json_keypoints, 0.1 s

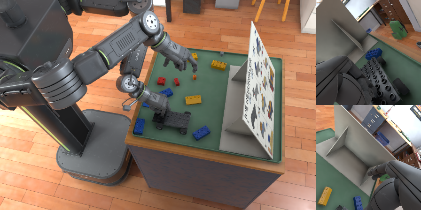R 561 39 274, 0 0 -100, 100 0 0, 81, tips 13 -11 103, 20 89 104, 5 90 105, -8 34 56, -18 33 50. L 504 -34 52, 20 -1 -98, -98 3 -20, 0, tips 18 -36 68, 16 -33 102, 5 -37 63, -9 -34 56, -19 -33 50. Base. Camera 691 -512 958, -21 48 -85, 97 24 -10
{"right": {"points": [561.1, 39.1, 393.9, 510.9, 38.8, 273.9, 611.5, 38.8, 274.0], "thumb": [12.7, -10.6, 103.2], "index": [19.9, 88.9, 104.3], "middle": [5.2, 89.6, 105.3], "ring": [-8.4, 33.9, 56.1], "little": [-17.6, 33.1, 50.4]}, "left": {"points": [480.7, -32.7, 169.3, 494.4, -34.0, 49.6, 514.0, -34.6, 53.6], "thumb": [17.7, -36.4, 67.6], "index": [15.8, -32.9, 101.7], "middle": [5.4, -36.7, 62.6], "ring": [-8.5, -33.6, 56.0], "little": [-18.9, -32.6, 50.0]}, "base": [0.0, 0.0, 0.000]}

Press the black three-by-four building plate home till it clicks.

{"right": {"points": [563.4, 38.9, 392.7, 512.9, 38.5, 272.8, 613.5, 38.5, 272.6], "thumb": [12.5, -10.3, 103.3], "middle": [5.3, 89.6, 105.3], "ring": [-8.0, 33.9, 56.0], "little": [-17.2, 33.1, 50.2]}, "left": {"points": [481.1, -33.9, 156.2, 494.1, -34.2, 36.4, 513.7, -34.9, 40.3], "thumb": [17.9, -36.7, 67.1], "index": [13.8, -42.9, 105.7], "middle": [5.5, -36.7, 63.4], "ring": [-8.5, -33.6, 55.9], "little": [-18.5, -32.5, 49.7]}, "base": [0.1, -0.1, 0.000]}
